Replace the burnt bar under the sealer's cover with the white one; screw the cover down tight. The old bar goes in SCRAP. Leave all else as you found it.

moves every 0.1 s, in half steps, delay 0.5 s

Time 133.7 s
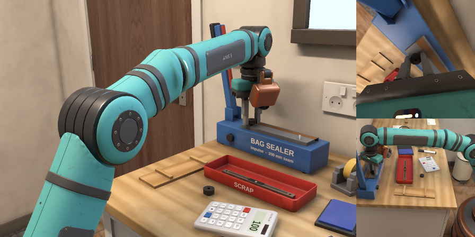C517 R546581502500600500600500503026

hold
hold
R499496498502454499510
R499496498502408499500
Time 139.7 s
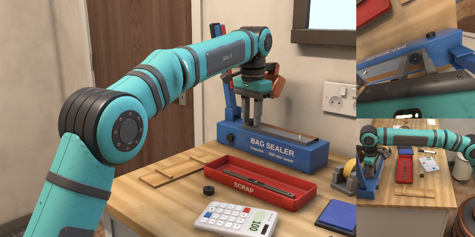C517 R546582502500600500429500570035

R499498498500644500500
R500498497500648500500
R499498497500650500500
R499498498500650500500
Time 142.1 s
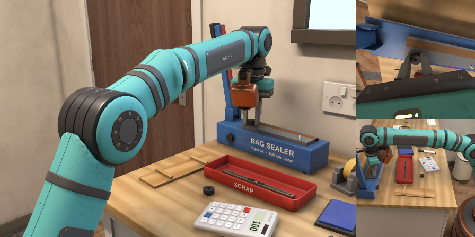C517 R546582502500600500592500460032

R499498497500352500500
R499498497501350498500
R498496496501350499500
R499496496502350499500
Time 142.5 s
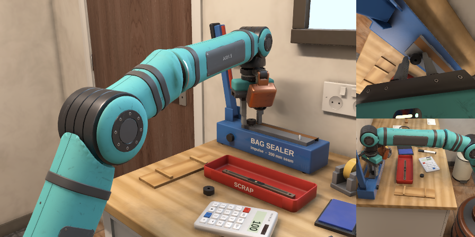C517 R546582502500600500591500541035

R498496496500350500500
R500496498500350500500
R500496498500350500500
R498496498500352498500
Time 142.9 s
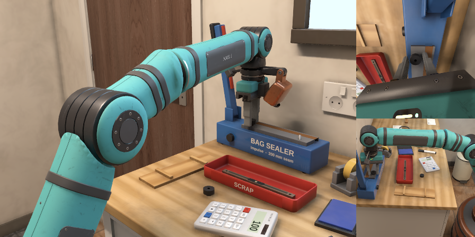C517 R546582502500600500542500591035

R499496497501352498500
R498496496500366500465
R500496497500442500500
R499498498501530502500
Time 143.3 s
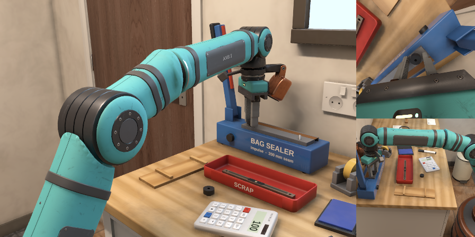C517 R546582502500600500462500593035

R499498498501600502500
R499498498500634500500
R499498498500644500500
R500498497502648501500
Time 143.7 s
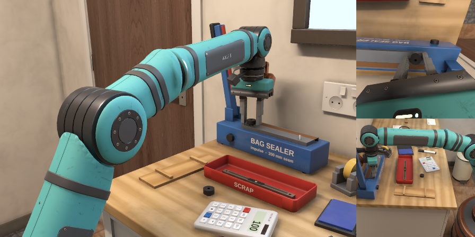C517 R546582502500600500412500547025

R499498497502648501500
R499498498502650501500
R498498498500650500500
R500498498500650500500
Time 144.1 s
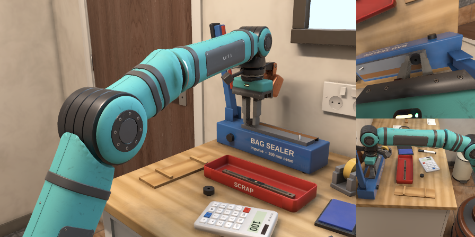C517 R546582502500600500454500589024

R499498498500650500500
R499498498500650500500
R500498497500650500500
R500498497500650500500
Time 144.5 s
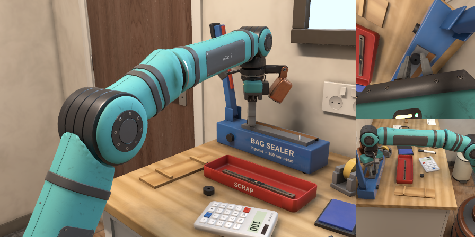C517 R546582502500600500542500591024

R499498497500650500500
R498498498500642500500
R498498496500604500500
hold
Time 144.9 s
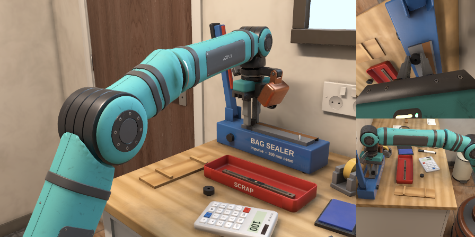C517 R546582502500600500591500541024

R499498496
R498498496500508500500
hold
hold
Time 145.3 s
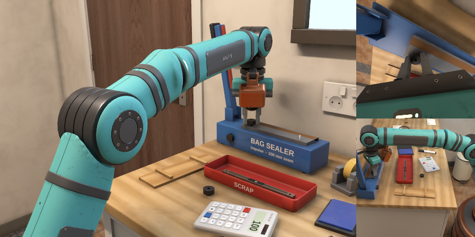C517 R546582502500600500593500462024

hold
R498498496500454500511
R498498496500408500500
R499498498500370500500
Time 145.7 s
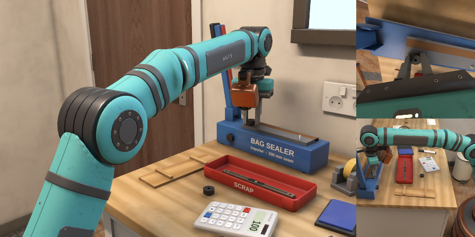C517 R546582502500600500590500456024

R499496498500356500500
R500496498500352498500
R498496498500352498500
R499496497501352498500
R498496496500352500500
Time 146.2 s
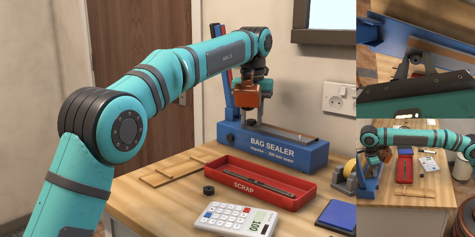C517 R546582502500600500598500482035

R500496497500350500500
R498496497500350500500
R499496498500350500500
R497496497500350500500
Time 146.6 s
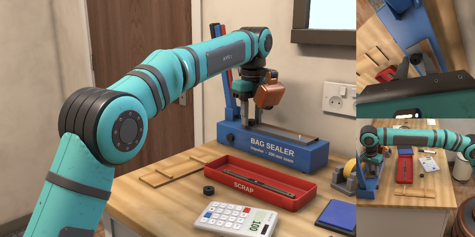C517 R546582502500600500581500558035

R498496498500350500500
R498498498502350500500
R499498497502352501500
R499498497500366500465
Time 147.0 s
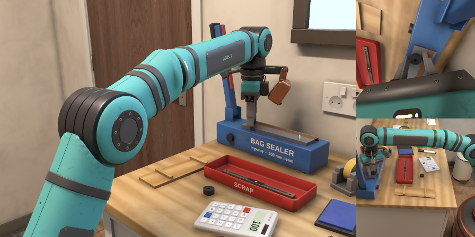C517 R546582502500600500503500600035

R500496497500442500500
R501496497500530500500
R499496498502600499500
R499496498502632499500
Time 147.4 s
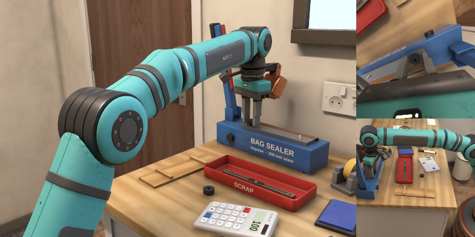C517 R546582502500600500429500570035

R499496498502644499500
R500496497500648500500
R499496497502650501500
R499496498502650501500
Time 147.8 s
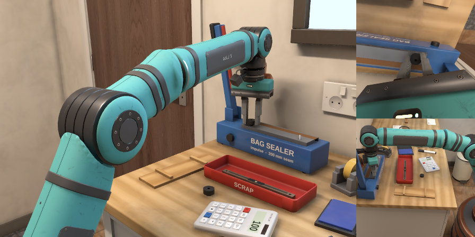C517 R546582502500600500423500564025

R498496498500650500500
R498496498500650500500
R499496498500650500500
R499496498500650500500
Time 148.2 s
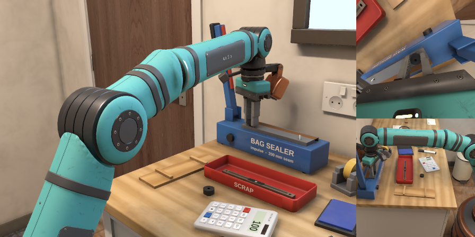C517 R546582502500600500482500598025

R499496499500650500500
R500496497500650500500
R499496497500648500500
R498496498500642500500
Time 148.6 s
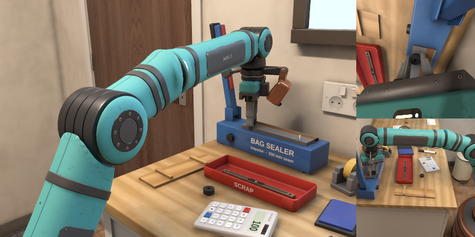C517 R546582502500600500568500574025

R498496498500604500500
R500496498500560500500
hold
hold
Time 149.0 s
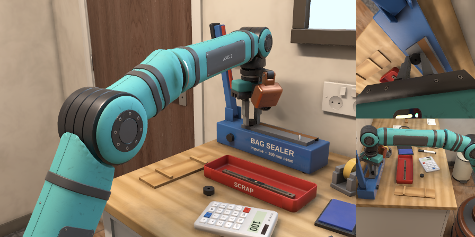C517 R546582502500600500599500511025

hold
hold
R499496498500454500510
R499496498500408500500
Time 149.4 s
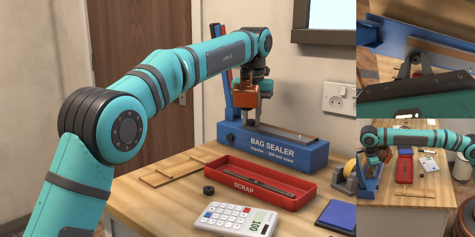C517 R546582502500600500590500457025

R499496498500372500500
R499496496499358498500
R498496496500352498500
R498496498500350498500
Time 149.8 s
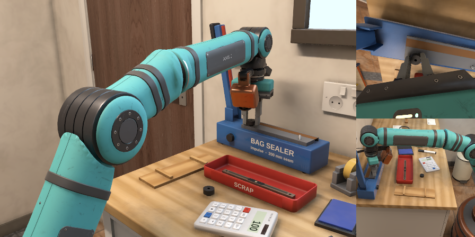C517 R546582502500600500590500457025

R499496497500350500500
R499498497500352500500
R498498496500352500500
R498498497500350500500
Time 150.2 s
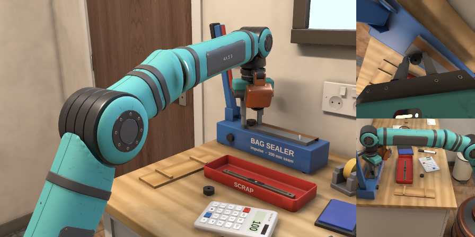C517 R546582502500600500598500521035

R498496496502350499500
R500496498502350500500
R500496498500350500500
R498496498500350500500
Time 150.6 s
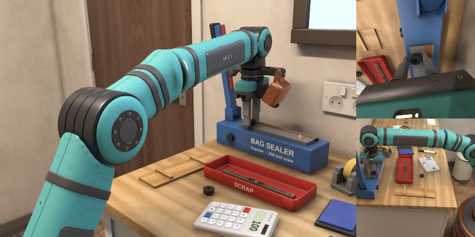C517 R546582502500600500542500591035

R499496497500350500500
R498496496500366500465
R499496496500442500500
R499496498500530500500
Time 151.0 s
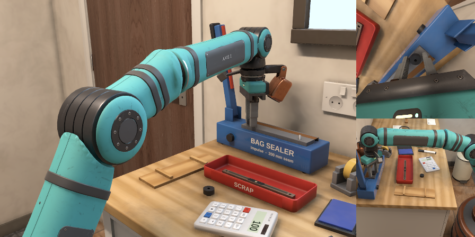C517 R546582502500600500463500593035

R499496498500600500500
R499496498500634500500
R499496498500646500500
R500496497502648501500
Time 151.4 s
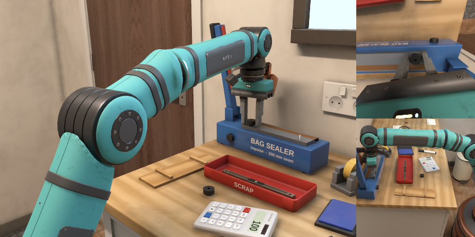C517 R546582502500600500413500549026

R499498497502648501500
R499498498502648501500
R498496498502650500500
R498496498500650500500
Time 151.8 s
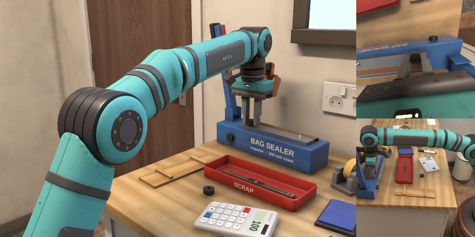C517 R546582502500600500445500583025

R499496498500650500500
R499496498500650500500
R499498499500650500500
R500498497500650500500
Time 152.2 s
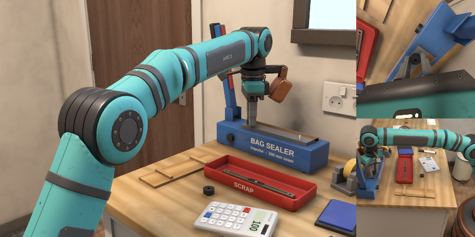C517 R546582502500600500532500595025

R499496497500650500500
R498496498500642500500
R498496498500604500500
hold
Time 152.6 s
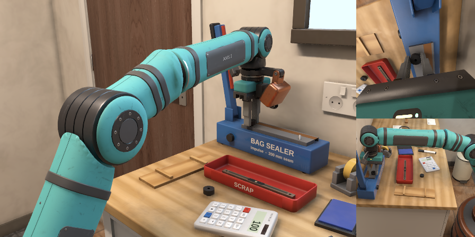C517 R546582502500600500591500541025

hold
R499496498500508500500
hold
hold
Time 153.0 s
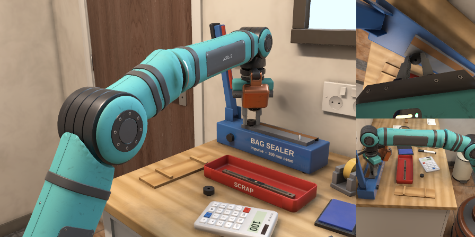C517 R546582502500600500594500466025

hold
R499496498500454500510
R499496498500408500500
R498496496500372500500
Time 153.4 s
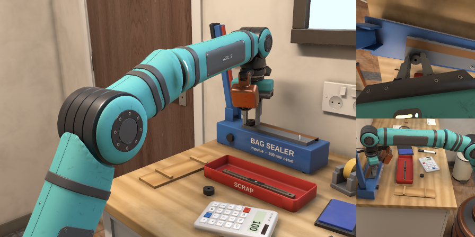C517 R546582502500600500590500457025

R499498496499358498500
R500498496500354498500
R498496498500352498500
R499496497500350500500
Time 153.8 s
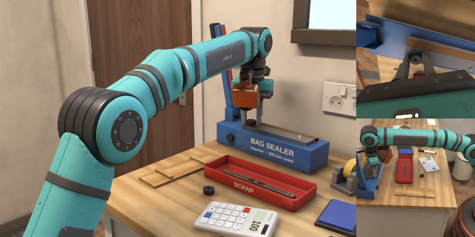C517 R546582502500600500596500474035

R499496497500350500500
R500496497500350500500
R498498497500350500500
R498498496500350500500
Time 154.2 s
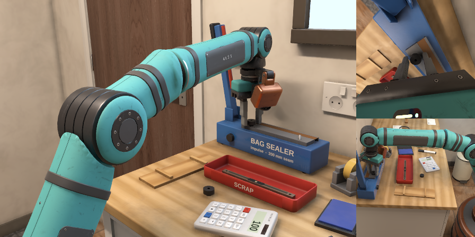C517 R546582502500600500587500549035

R497498497502350500500
R500496498502350500500
R498496498502352500500
R499496497500352500500
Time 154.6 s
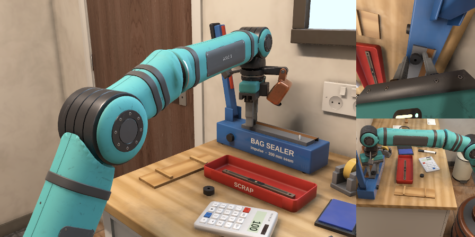C517 R546582502500600500523500597035

R499496497500366500464
R500496497500440500500
R499496498500528500500
R499496498500600500500
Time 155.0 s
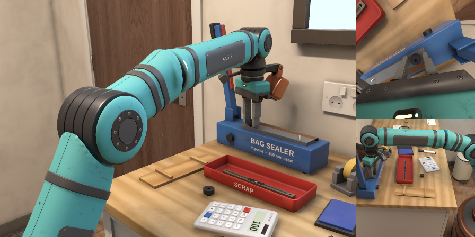C517 R546582502500600500436500577035

R499496498500634500500
R499496498500646500500
R500496497500648500500
R499496497500650500500
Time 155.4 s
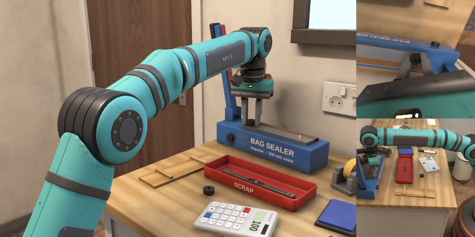C517 R546582502500600500414500551026

R499496498500650500500
R498496498502650500500
R500496498502650500500
R499496498502650499500
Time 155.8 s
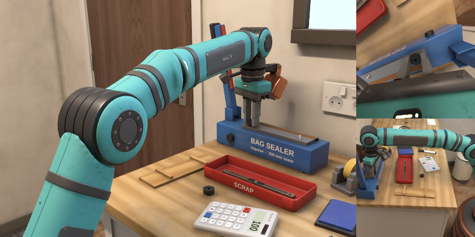C517 R546582502500600500472500596026

R499496498502650499500
R499496499501648499500
R500496497500648500500
R499496497500650500500
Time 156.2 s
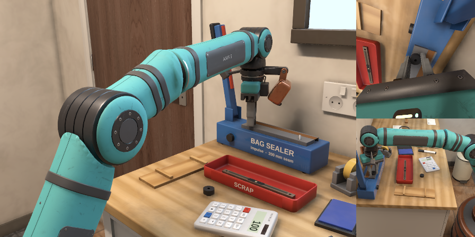C517 R546582502500600500551500586026

R498496498500642500500
R498496498500604500500
R500496498500560500500
hold
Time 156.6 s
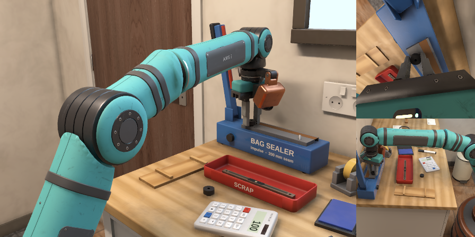C517 R546582502500600500598500521026

hold
hold
hold
R499496498500454500510
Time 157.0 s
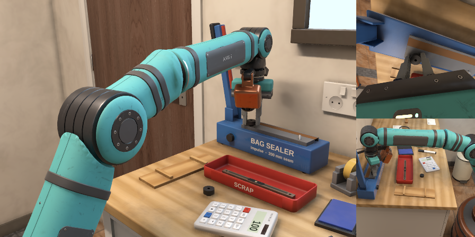C517 R546582502500600500592500460026

R499496498500408500509
R498496496500368500500
R499496496499354498500
R498496496500350498500
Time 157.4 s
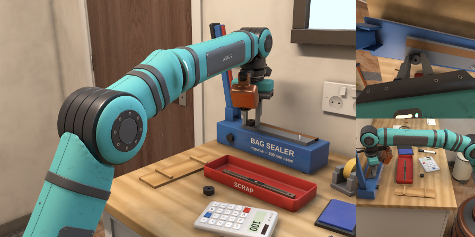C517 R546582502500600500590500457026

R498496498500348498500
R499498497500348500500
R499498497500348500500
R500498497500348500500
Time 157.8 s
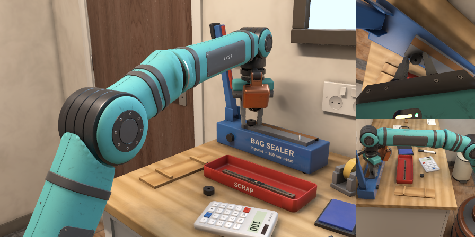C517 R546582502500600500599500512035

R498496497500348500500
R498496496502348499500
R497496496502348500500
R500496498502348500500
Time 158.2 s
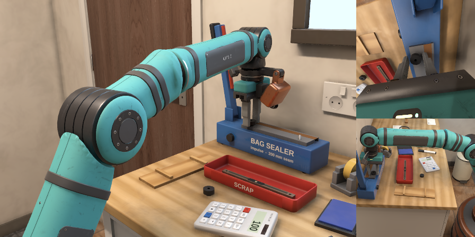C517 R546582502500600500558500582035

R498496498500360500465
R499496497500418500500
R500496497500484500500
R500496497500538500500
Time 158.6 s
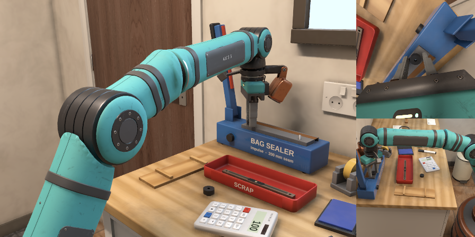C517 R546582502500600500479500598035

R500496497500564500500
R500496497500572500500
R499496497500576500500
R499496497500576500500
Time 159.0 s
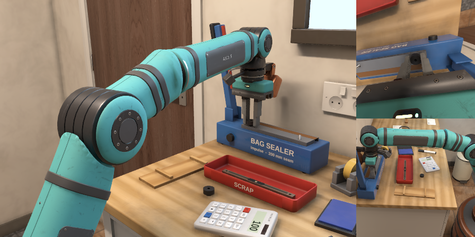C517 R546582502500600500433500574025

R499496497500576500500
R499496498500576500500
R498496498500576500500
R498496498500576500500
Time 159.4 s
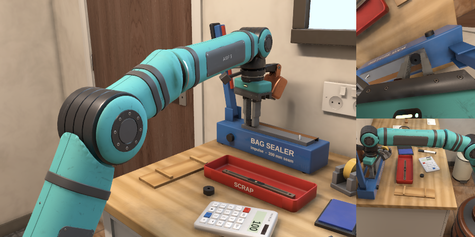C517 R546582502500600500461500592025

R498496498500576500500
R498496498500576500500
R499496496500574500500
R499496496500562500500
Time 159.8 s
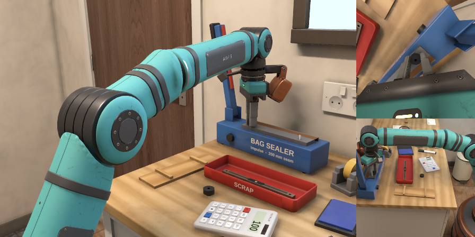C517 R546582502500600500507500600025

R498496496500548500500
R499496498500486500500
hold
hold
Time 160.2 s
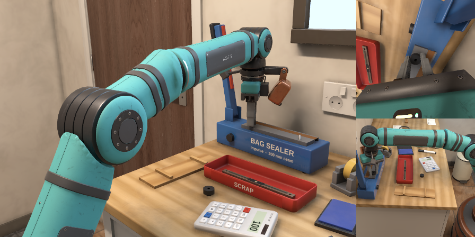C517 R546582502500600500541500591025

hold
hold
R499496498500498500517
hold
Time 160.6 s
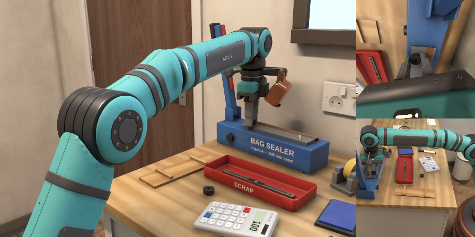C517 R546582502500600500548500588025

hold
R498498496
R498488496
R498470496
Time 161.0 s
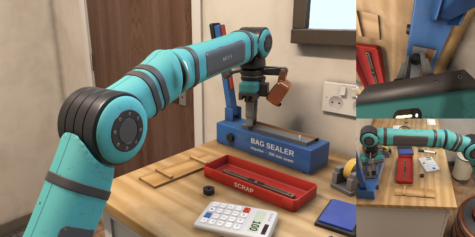C517 R546582502500600500543500590026

R494450487502492499500
R484438470502474499500
R469440442502450499500
R452458412500420500500
R441478387500400500500
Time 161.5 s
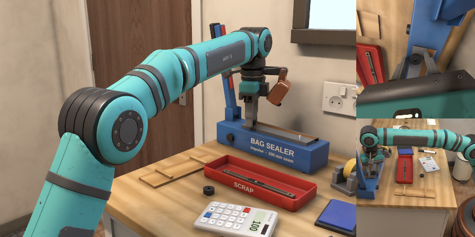C517 R546581502500600500543500590042

R433490373500386500500
R430494367500380500500
R429496366500378500500
R429498366500378500500
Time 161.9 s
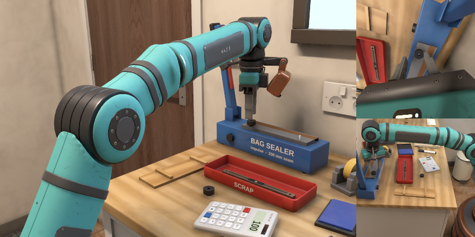C517 R542573495500600500522500598042

R428498367500378500500
R427502368500378500500
R429508368500380500500
R434526377500388500500
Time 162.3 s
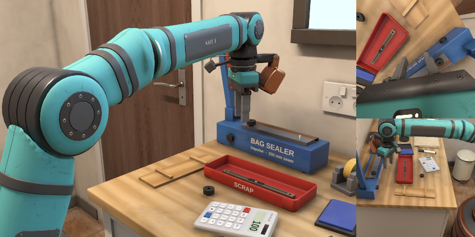C517 R531572475500600500459500591042

R442550390500402500500
R453574412500420500500
R468590439500444500500
R481592461500466500500
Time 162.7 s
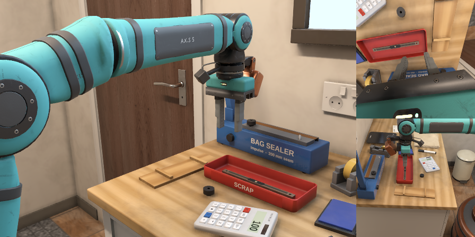C517 R522572457500600500416500554042

R490582480
R494560490500492500500
R496534496
hold
